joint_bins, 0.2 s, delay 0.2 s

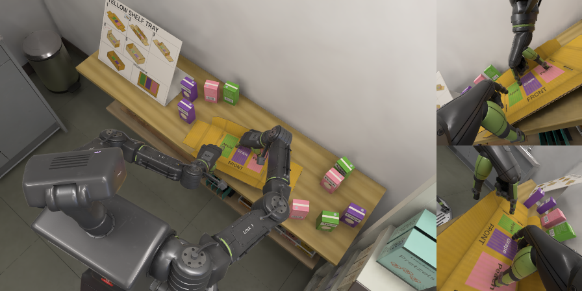R joints 61 20 -67 44 99 -67 -78, 572 -125 814, 1 -2 -100, 3 100 -2, 62, tips 14 -4 125, 11 102 124, 6 43 66, -9 40 59, -21 41 53. L joints 50 10 -88 97 -4 -90 90, 473 -38 842, 29 3 -96, -95 -6 -30, 62, tips 15 6 124, 15 -99 125, 6 -43 74, -10 -40 66, -21 -39 59. Torso joints 458. Base. Camera -56 -364 2116, 41 24 -88, 49 -87 -1

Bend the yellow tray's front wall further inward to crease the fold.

128 128 128 128 128 128 128 127 128 125 128 128 130 128 128 129 127 127 128 127 128 129 128 128 128 128 128 128 128 128 164 128 128 128 128 128 128 128 128 128 128 128 128 128 128 128 128 128 128 128
